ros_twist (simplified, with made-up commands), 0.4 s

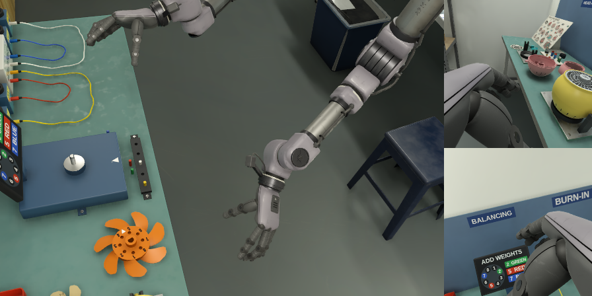R 443 -361 1221, 79 18 -58, 41 -87 29, 96, tips 15 -12 123, 26 105 124, 5 106 125, -16 106 122, -40 102 103. L 511 123 988, 63 -32 -71, -49 -87 -4, 96, tips 15 12 123, 26 -105 124, 5 -106 125, -16 -106 122, -40 -102 103. Base. Camera 979 372 1978, -51 -35 -78, -65 76 8

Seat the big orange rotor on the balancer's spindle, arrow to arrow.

right_twist: {linear: {x: 0.000, y: 0.000, z: 0.000}, angular: {x: 0.00, y: 0.00, z: 0.00}}
right_gripper: {position: 0.096}
right_thumb: {thumb_x: 0.000, thumb_y: 0.000, thumb_z: 0.000}
right_index: {index_x: 0.000, index_y: 0.000, index_z: 0.000}
right_middle: {middle_x: 0.000, middle_y: 0.000, middle_z: 0.000}
right_ring: {ring_x: 0.000, ring_y: 0.000, ring_z: 0.000}
right_little: {little_x: 0.000, little_y: 0.000, little_z: 0.000}
left_twist: {linear: {x: 0.000, y: 0.000, z: 0.000}, angular: {x: 0.00, y: 0.00, z: 0.00}}
left_gripper: {position: 0.096}
left_thumb: {thumb_x: 0.000, thumb_y: 0.000, thumb_z: 0.000}
left_index: {index_x: 0.000, index_y: 0.000, index_z: 0.000}
left_middle: {middle_x: 0.000, middle_y: 0.000, middle_z: 0.000}
left_ring: {ring_x: 0.000, ring_y: 0.000, ring_z: 0.000}
left_little: {little_x: 0.000, little_y: 0.000, little_z: 0.000}
cmd_vel: {linear: {x: -0.136, y: -0.099}, angular: {z: 0.575}}
